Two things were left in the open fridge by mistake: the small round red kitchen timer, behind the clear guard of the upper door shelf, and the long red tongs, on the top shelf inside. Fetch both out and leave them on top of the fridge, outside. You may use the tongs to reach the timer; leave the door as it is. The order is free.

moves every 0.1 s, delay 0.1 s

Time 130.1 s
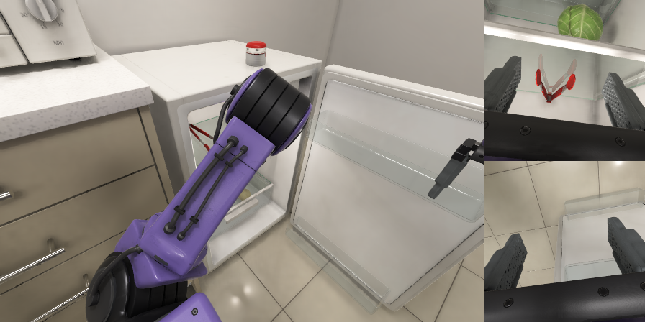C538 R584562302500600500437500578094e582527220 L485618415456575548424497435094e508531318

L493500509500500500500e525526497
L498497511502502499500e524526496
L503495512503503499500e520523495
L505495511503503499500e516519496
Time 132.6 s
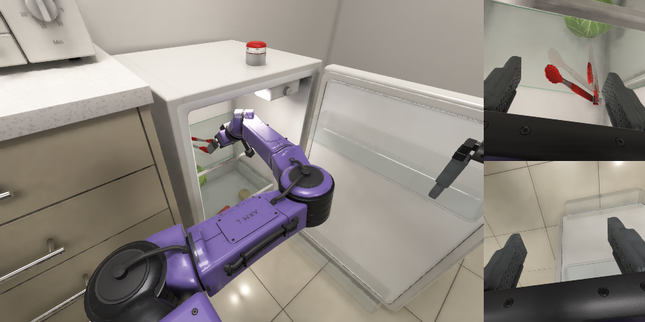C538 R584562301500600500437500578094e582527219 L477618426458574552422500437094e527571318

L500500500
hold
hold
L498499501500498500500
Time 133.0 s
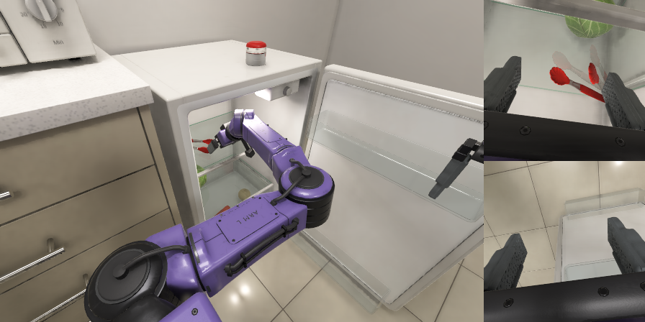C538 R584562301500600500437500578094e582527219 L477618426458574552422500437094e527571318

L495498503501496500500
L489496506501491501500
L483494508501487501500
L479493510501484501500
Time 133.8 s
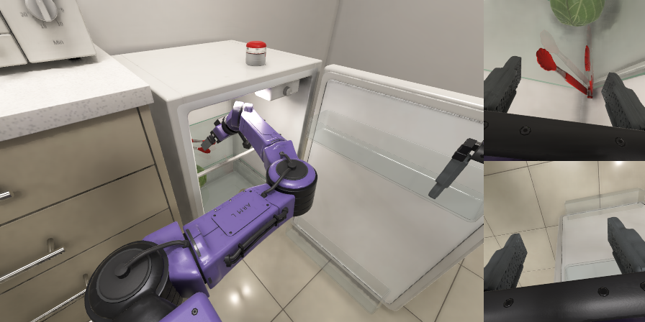C538 R584562301500600500437500578094e582527219 L469615431446573541439500420094e522573327

L470499512501482501500
L470499513500482501500e467506529
L469499512500482501500e463506531
L471500511500483500500
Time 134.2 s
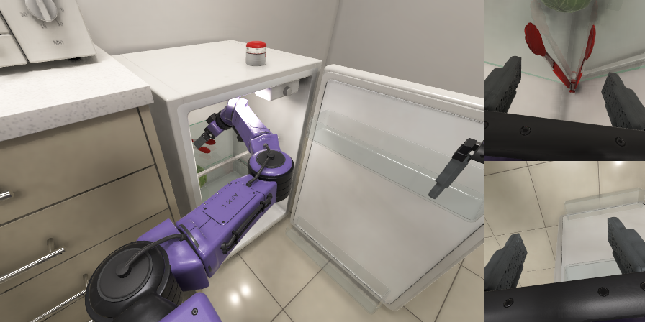C538 R584562301500600500437500578094e582527219 L459615435437572529458500409094e512575337

L475500509501485500500
L481499507501489500500
L488499504501492501500
L494499502
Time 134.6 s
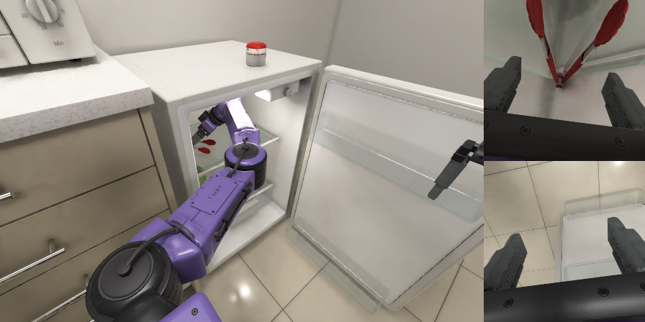C538 R584563301500600500437500578094e582527219 L450615438433572517475500403094e500576345

hold
hold
L500500500
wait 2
L498501500
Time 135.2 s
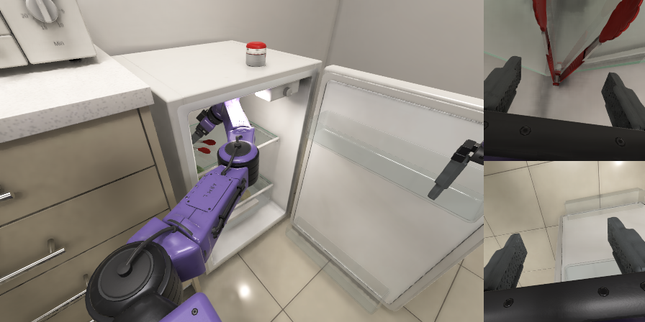C538 R584563301500600500437500578094e582527219 L448615438432571515479500402094e497576347

L495503501
L490507503499500499500
L485510504
L482513504
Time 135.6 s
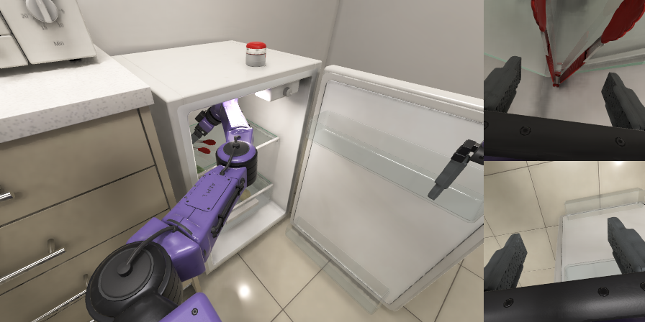C538 R584563301500600500437500578094e582527219 L446616439432572515479500402094e496577347

L481513503
L484513503
L486512503
L489511502
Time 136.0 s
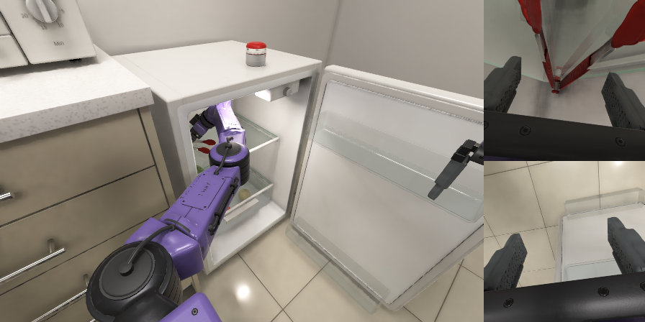C538 R584563301500600500437500578094e582527219 L440621440432572514479499402094e492578349

L492509501
L495507501
L497504501
L498502501
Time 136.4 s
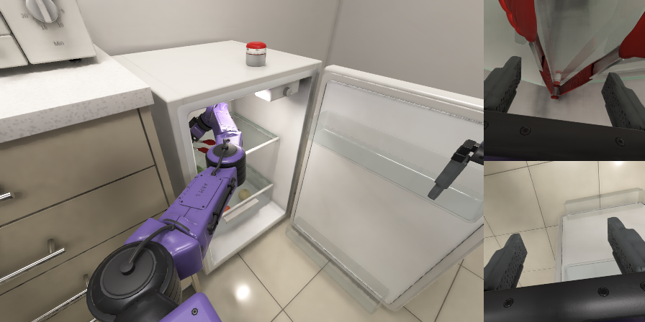C538 R584563301500600500437500578094e582527219 L438624441432572514479499402094e490580350

hold
hold
hold
L500500500500500500492
hold
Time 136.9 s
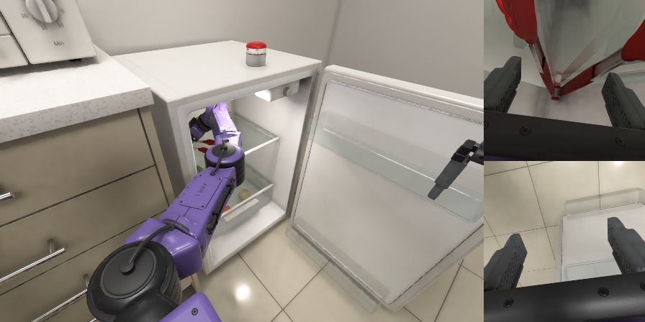C538 R584563301500600500437500578094e582527219 L437624441432572514479499402094e489580350

L500500500500500500492
L500499500500500500492
L500499500500500500492
L500499500500500500492
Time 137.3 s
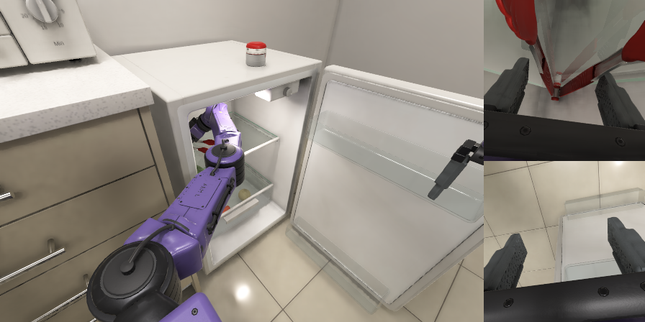C538 R584563301500600500437500578094e582527219 L437624441432572514479499402073e489580350

L500500500500500500492
L500500500500500500492
L500500499500500500492
L500500499500500500492
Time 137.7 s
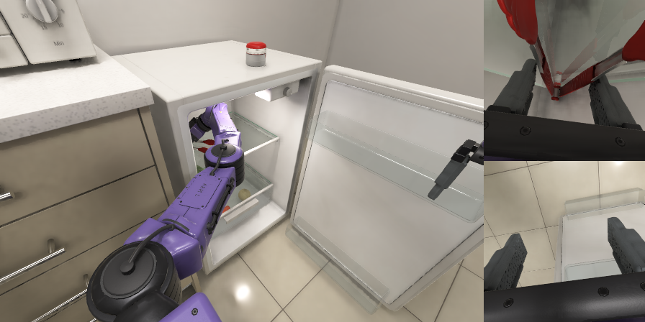C538 R584563301500600500437500578094e582527219 L437624441432572514479499402057e489580350

L500499500500500500492
L500500500500500500492
L500500500500500500492
L500500500500500500492
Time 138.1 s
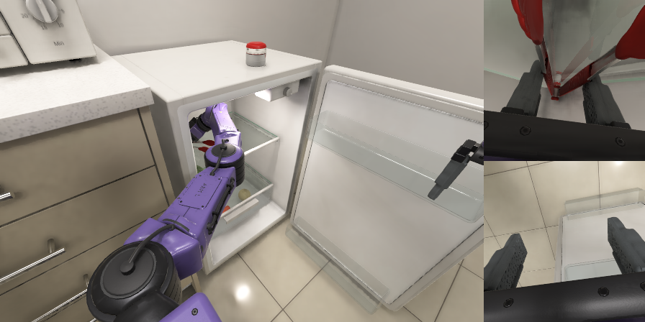C538 R584563301500600500437500578094e582527219 L437624441432572514479499402042e489580350

L500500500500500500492
hold
L500500500500500500492
hold
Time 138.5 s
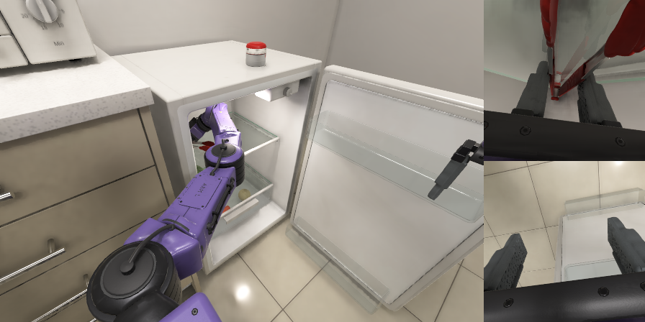C538 R584563301500600500437500578094e582527219 L437624441432572514479499402028e489580350

L500500500500500500492
hold
L500500500500500500492
hold
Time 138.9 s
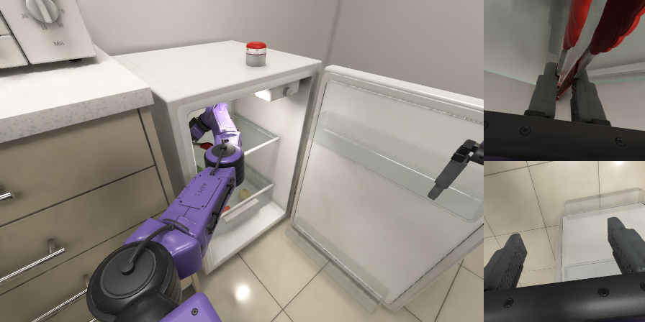C538 R584563301500600500437500578094e582527219 L437624441432572514479499402014e489580350

L500500500500500500494
hold
hold
L500500499500500500496
L500500499500500500496
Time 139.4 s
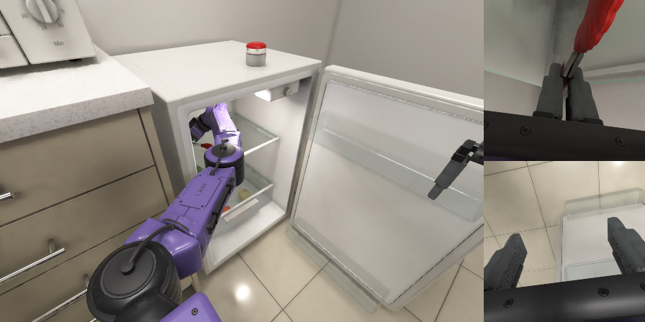C538 R584563301500600500437500578094e582527219 L437624441432572514479499402011e489580350

hold
hold
L501497500
L502494499
L505488499
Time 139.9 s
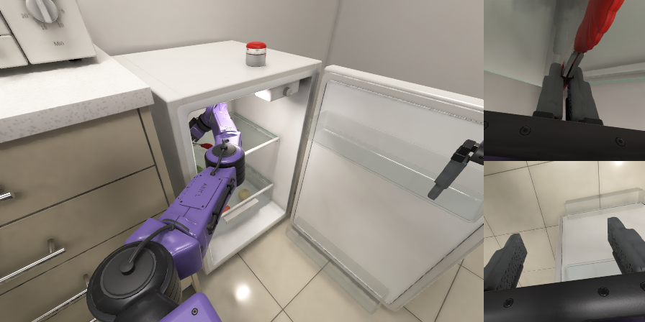C538 R584563301500600500437500578094e582527219 L438624441432572514479499402011e489580350

L509483498500501500500
L515481497500504500500
L521483496500507500500e527495488
L527487495500511500500
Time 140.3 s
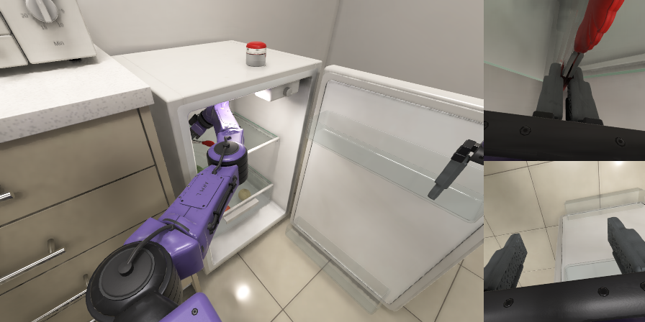C538 R584563301500600500437500578094e582527219 L440620440433572515478499403011e492578349

L532492494500513500500
L536494493500516500500
L538496492500517501500
L539497490500517501500
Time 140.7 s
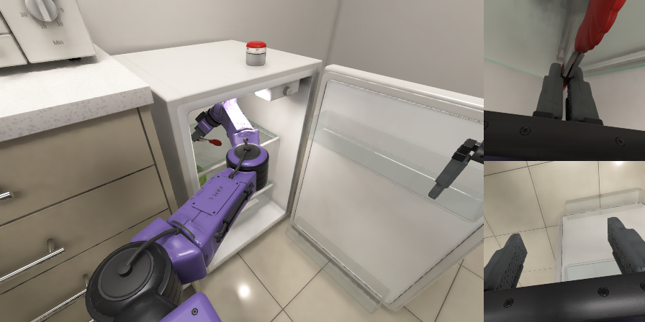C538 R584562301500600500437500578094e582527219 L450616439436573525464500407011e504576343

L537498489500517500500
L536499487500517500500e532498470
L534498485500518500500e530497469
L534498484500518500500e528495467
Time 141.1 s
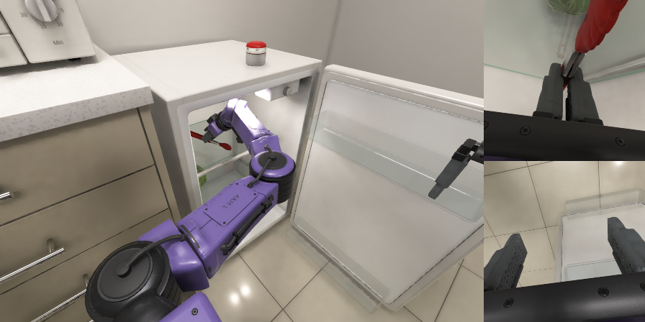C538 R584562301500600500437500578094e582527219 L462616435442572537446500416011e516575333

L532497483500517500500e524493470
L530498485500516500500
L527499487499514500500
L521500490499511500500
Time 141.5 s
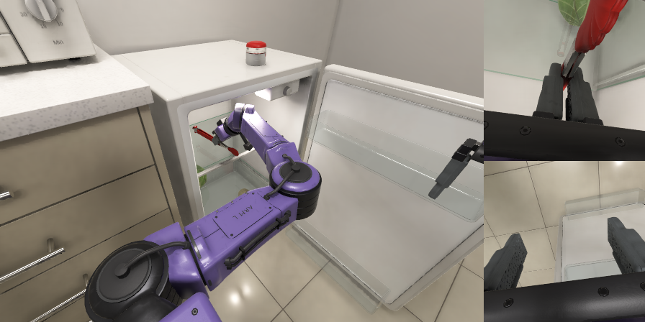C538 R584562301500600500437500578094e582527219 L474615430451572549430500429011e525573323

L515499494500507500500
L508499496500504500500
hold
hold
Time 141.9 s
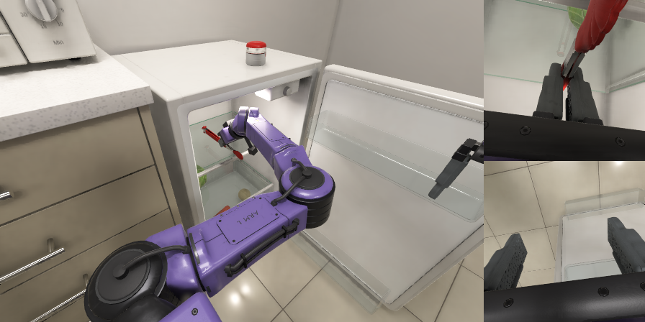C538 R584562301500600500437500578094e582527219 L479615428456572553423499437011e528571318

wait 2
L499500499
L497501496500498500500e500494499
L495501491499495500500e499486499
L495501486498493500500e498475496
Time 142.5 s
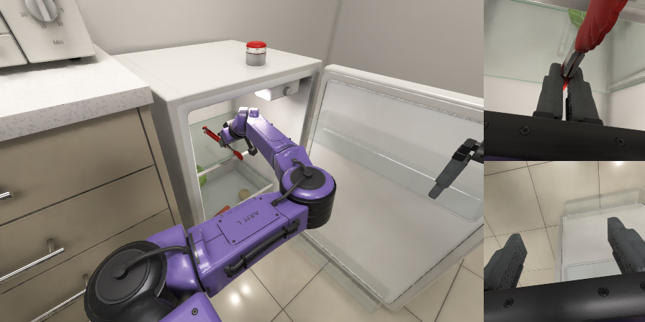C538 R584562301500600500437500578094e582527219 L479615427456573553422499437011e528571318

L498501483498493500500e496467496
L503501481498494500500e495460491
L511499481e492456491
L519497483499500501500e490455488
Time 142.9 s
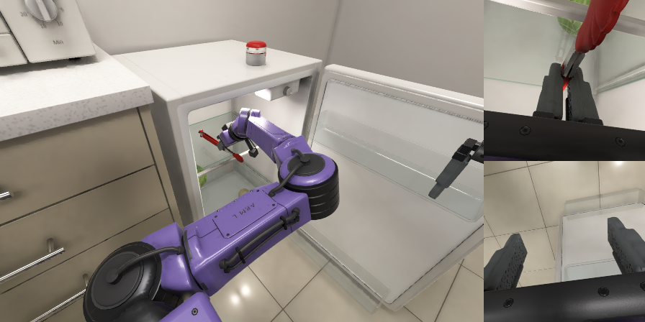C538 R584562301500600500437500578094e582527219 L478616422452574548427498431011e527561316

L526494486500503501500e489458487
L530492489501506500500e488462487
L530490491502507499500e489468487
L526491494502507499500e491475490
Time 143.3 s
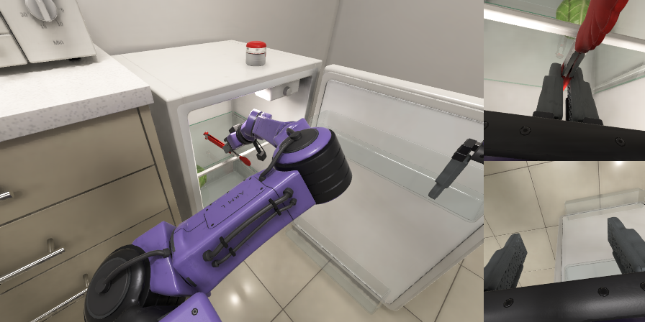C538 R584562301500600500437500578094e582527219 L486615417452573549426497432011e524547312

L519493496e493483493
hold
L504498500
hold
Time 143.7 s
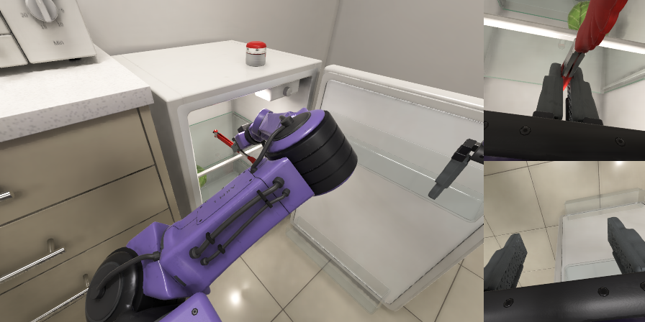C538 R584562301500600500437500578094e582527219 L493613416456573553422499437011e521540309

L500499500
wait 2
L500500499
L500500495e499497497
L502501489e497491494
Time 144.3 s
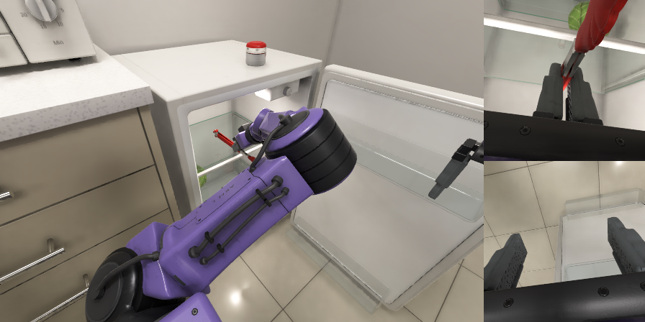C538 R584562301500600500437500578094e582527219 L493612416456573553422499437011e521540309

L505501481e493483489
L511500474501501500500e488475486
L518497469500503500500e481469483
L526492467500506500500e475464482
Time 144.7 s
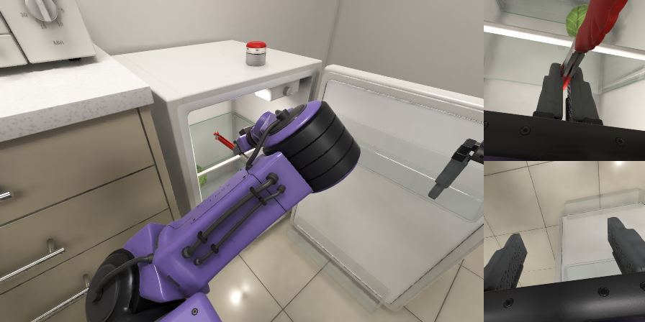C538 R584562301500600500437500578094e582527219 L494613411456573553422499437011e519536306

L532485467499509500500e468462483
L537479470500511500500e462461486
L538475473500513500500e458464491
L535476479500512500500e461471495
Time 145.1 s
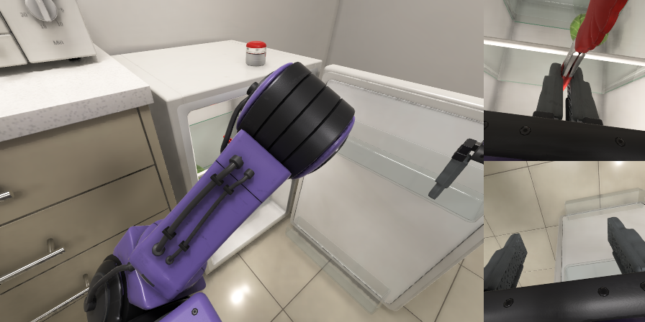C538 R584562301500600500437500578094e582527219 L504609400461572557417499444011e510524300

L526481486500509500500e470481499
L515488493e483490500
L506495497500502500500
hold
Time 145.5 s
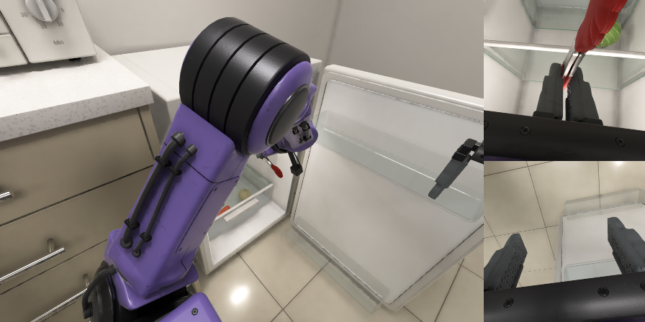C538 R584562301500600500437500578094e582527219 L514603394467572561411499454011e500516298

hold
hold
L503499497500501500500
L506500492500502500500
L513500484500505500500
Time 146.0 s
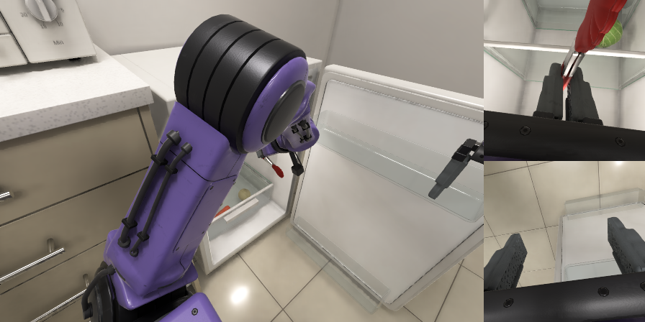C538 R584562301500600500437500578094e582527219 L514602394468572561411499455011e499516298

L519500476500506500500
L524500471500508500500
L526499469500508500500e499496479
L527500468500508500500e493494485
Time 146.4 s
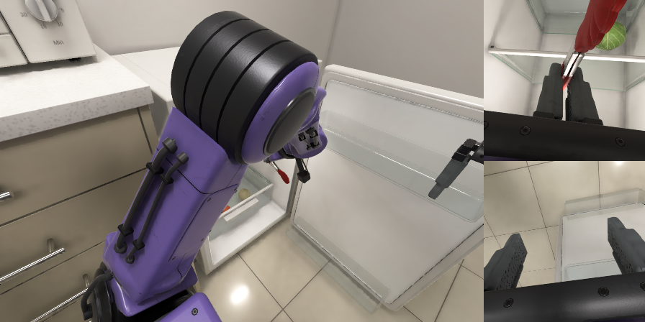C538 R584562301500600500437500578094e582527219 L520603387472572563408499460011e500515293

L528500467500508499500e490493489
L528499467499509499500e487493493
L528498467499509500500e488493494
L526498470500508500500e489495497
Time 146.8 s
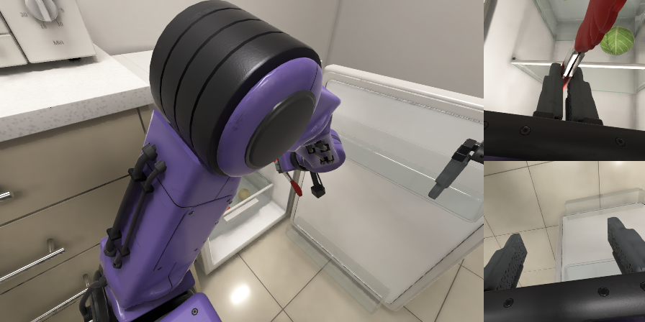C538 R584562301500600500437500578094e582527219 L529603376479572566405500469011e498513288

L523499473500507500500e491496500
L518500480500505500500e494497500
L512500486500504500500
L506500493500502500500
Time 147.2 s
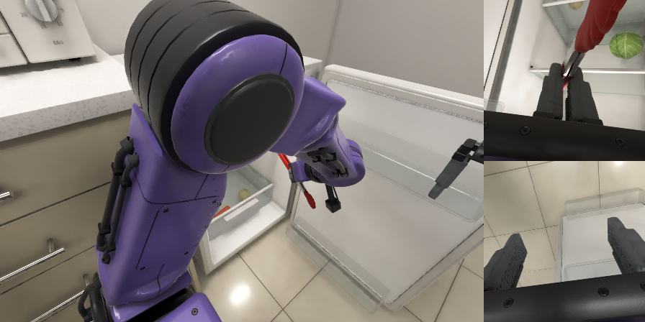C538 R584562301500600500437500578094e582527219 L537602367484572567402499478011e494511287

L503500497
hold
hold
hold
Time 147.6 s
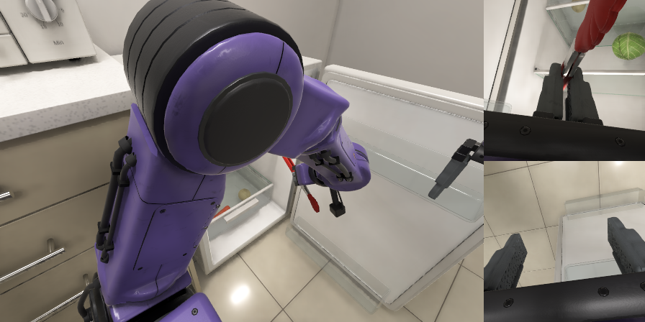C538 R584562301500600500437500578094e582527219 L539602365486572567402499480011e495511286

R500499500 L500499500
R500496500e500496500 L500496500e499496500
R500491500e500492500 L500491500e499491500
R500486500e500486500 L500485500e499485500
R500481500e500481500 L500480500e500481500
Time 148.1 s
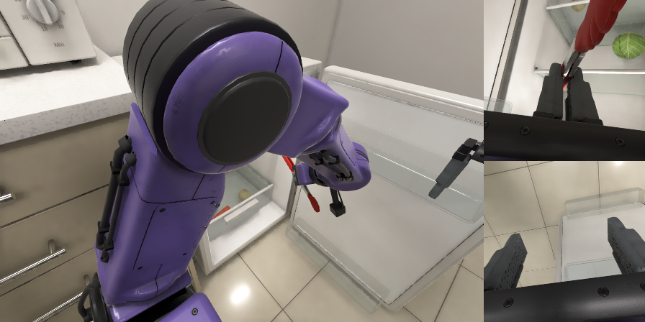C538 R584562301500600500437500578094e581528219 L539602365486573567402499480011e494512287

R500477500e500477500 L500476500e499476500
R500472500e499473501 L500472500e498473499
R500467500e497471501 L500467499e496471499
R500467500e497471501 L500467499e497471498
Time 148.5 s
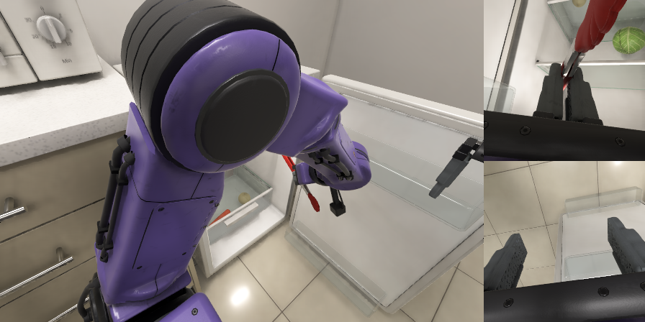C538 R584562301500600500437500578094e581528220 L539602365486573567402499480011e494512287

R500470500e499472501 L500469499e498472499
R500473500e500473500 L499472500e500473499
R500474500e501473500 L500473500e500473500
R500473500e500473500 L500473500e500473500
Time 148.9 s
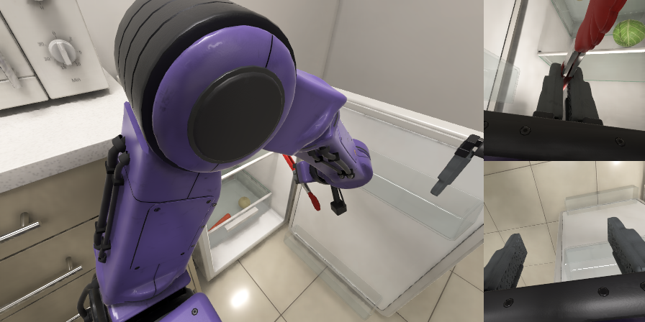C538 R584561301500600500437500578094e581528220 L539601365486573567402499480011e493512286

R499472499e500473500 L500472500e500473500
R500473499e500473500 L500473500e500473499
R500472500e500473500 L500472500e499473499
R500473500e500473500 L500473500e500473500
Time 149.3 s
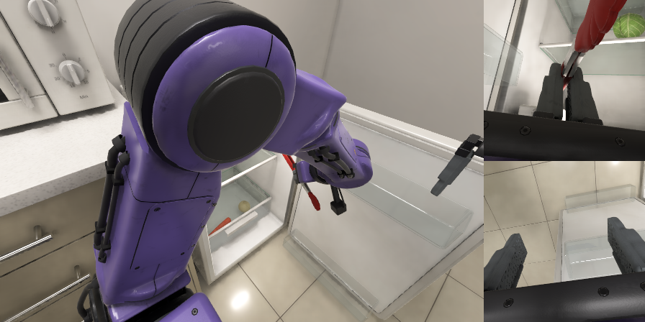C538 R584560301500600500437500578094e581528220 L539601365486573567402499480011e493512287

R500474500e501473500 L500473500e500473500
R500473500e500473500 L500473500e500473500
R500473500e500473500 L500473500e500473499
R500473500e500473500 L500473499e500473499
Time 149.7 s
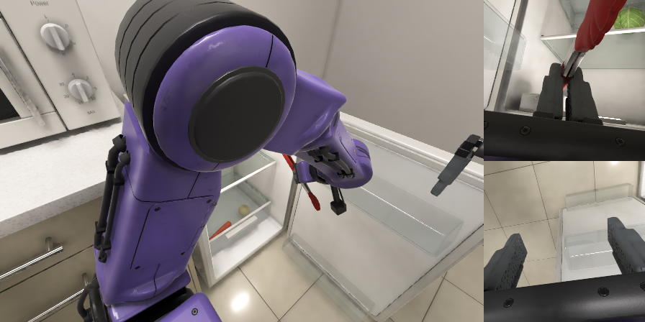C538 R584561301500600500437500578094e581528220 L539601365486573567402499480011e493512287

R499473499e500473500 L499472499e500473499
R500474499e501473499 L499473500e500473500
R500473500e500473500 L500473500e500473500
R500473500e500473500 L500473500e500473500
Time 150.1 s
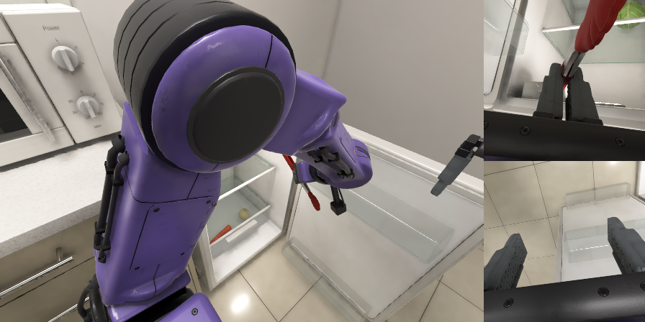C538 R584561301500600500437500578094e581528220 L539601365486572567402499480011e493512286

R500472500e500473501 L500472500e500473499
R500473500e500473500 L500472500e500473499
R500473500e501473500 L500473500e500473500
R500474500e501473500 L500473499e500473500
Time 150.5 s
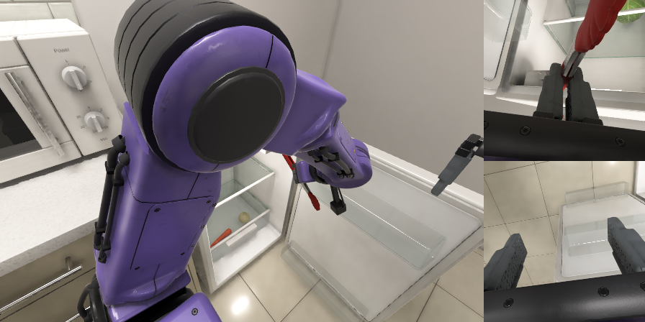C538 R584560301500600500437500578094e581528220 L539601365486573567402499480011e493512286

R500473500e500473500 L500472499e499473500
R500473499e500473500 L500473500e500473499
R499472499e500473500 L500472500e500473500
R499473499e500473500 L500473500e501473500
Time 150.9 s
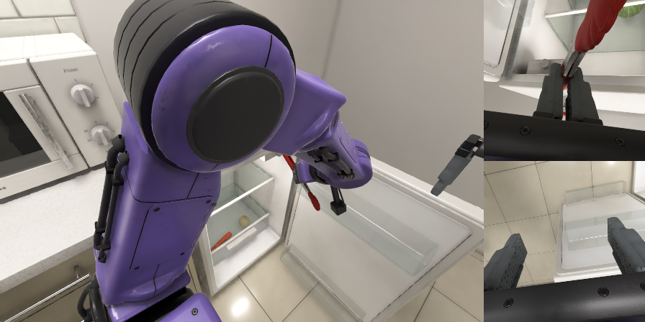C538 R584561301500600500437500578094e581528220 L539601365486573567402499480011e493512286

R500475500e501474500 L500475500e501473500
R500479500e503475499 L500479500e503475500
R500484500e503479499 L500484500e504479500
R500489500e502486499 L500489499e502486500
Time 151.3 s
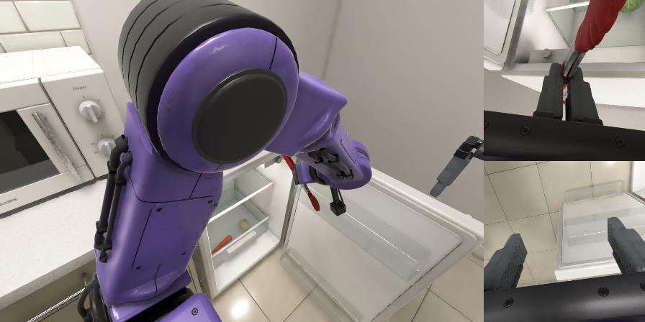C538 R584561301500600500437500578094e581528220 L539602365486573567402500480011e494512287

L500494499e501493500
Le499498500
L500498500
hold
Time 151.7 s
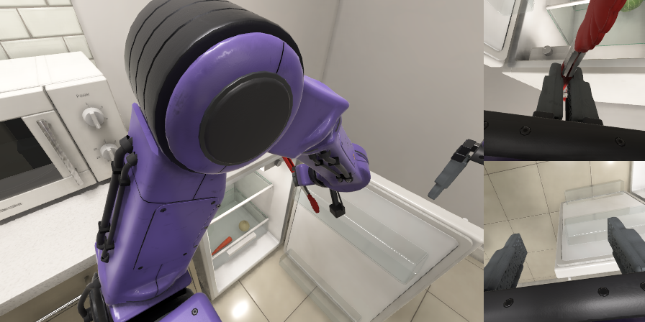C538 R584562301500600500437500578094e582527219 L539603365485572567402499480011e495511287

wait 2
L496498502500498500500
L491497504500495500500
L482495508500490500500
L475493512500486500500
